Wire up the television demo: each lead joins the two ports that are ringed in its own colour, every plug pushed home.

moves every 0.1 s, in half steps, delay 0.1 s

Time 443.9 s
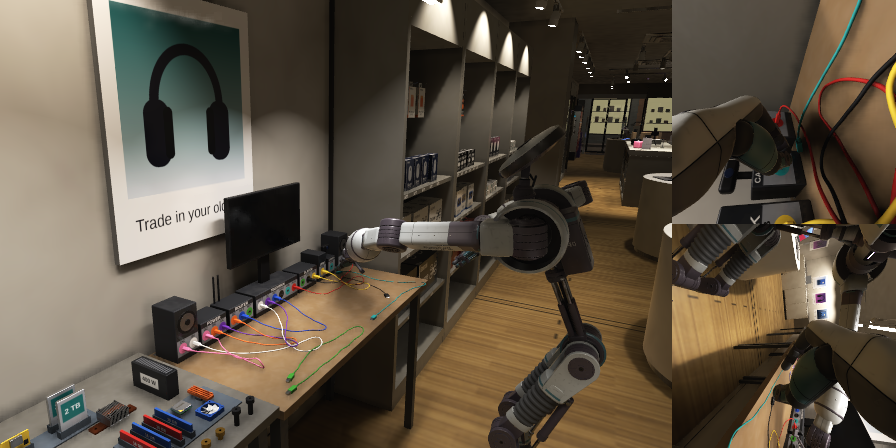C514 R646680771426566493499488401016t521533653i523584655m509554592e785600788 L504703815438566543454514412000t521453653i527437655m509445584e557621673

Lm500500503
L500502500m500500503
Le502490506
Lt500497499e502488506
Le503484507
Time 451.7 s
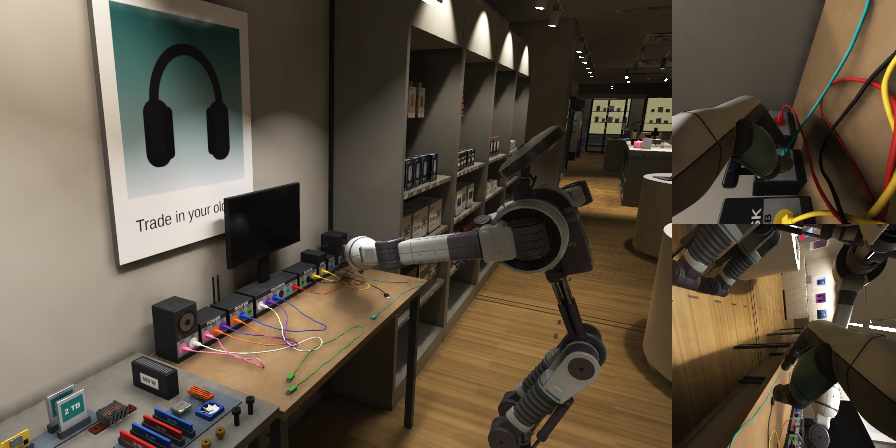C514 R646680771426566493499488401016t521533653i523584655m509554592e785600788 L503703813440566545454517413003t520459653i525427655m509444578e555636665

L497500503
L498500501
L496500500
L496500502
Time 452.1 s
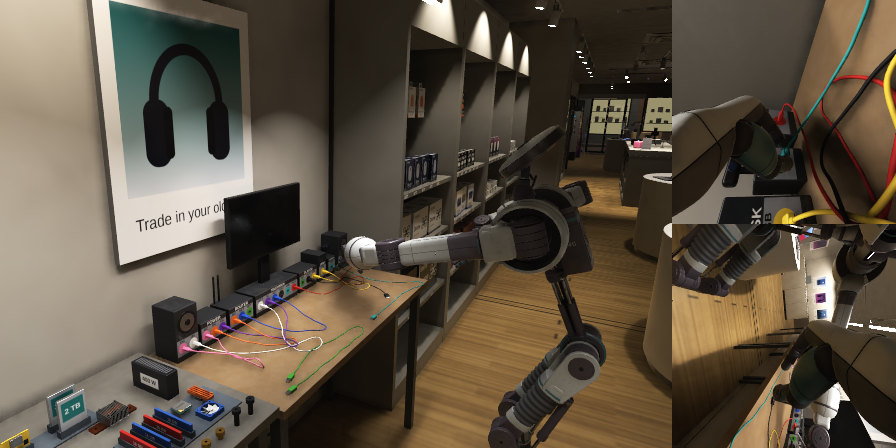C514 R646680771426566493499488401016t521533653i523584655m509554592e785600788 L503703814440566545454517413003t520459653i525427655m509444578e555637665

L500500504
L498500501
L496500500
L496500502
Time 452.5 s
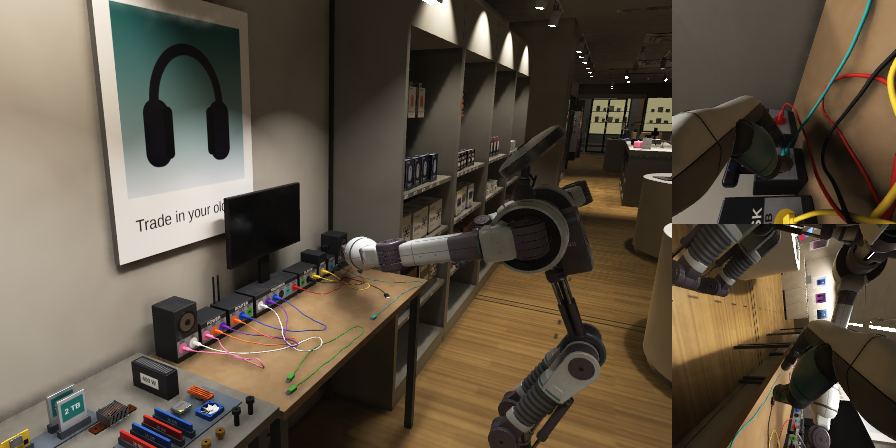C514 R646680771426566493499488401016t521533653i523584655m509554592e785600788 L502703814440566545454517413003t520459653i525427655m509444578e556638665

L497500503t501489497i501511497
L494500501t501487496i501513496
L493502499t501485495i502514495
L493502503t502483494i503516494
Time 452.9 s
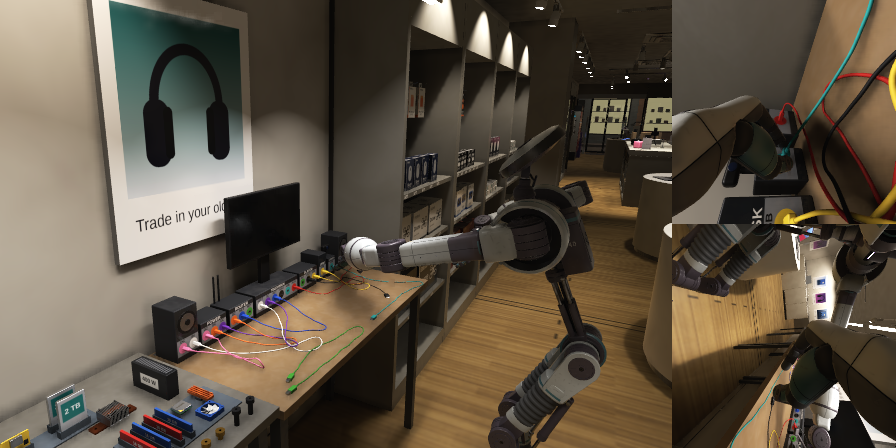C514 R647680771426566493499488401016t521533653i523584655m509554592e785600788 L502702814440566545454517413003t520459653i524427655m509444578e556639666

L493502505t502481494i503518494
L492500501t502479493i503519493
L489498500502500499500
L499502503500500500500
